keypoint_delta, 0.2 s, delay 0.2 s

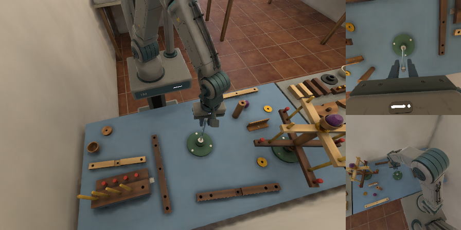R 107 565 316, 0 100 -1, -99 0 -10, 22. Base. Camera 799, -4 84 54, 100 5 0

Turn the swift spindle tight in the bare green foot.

R500500499480500533520500469 B500500500
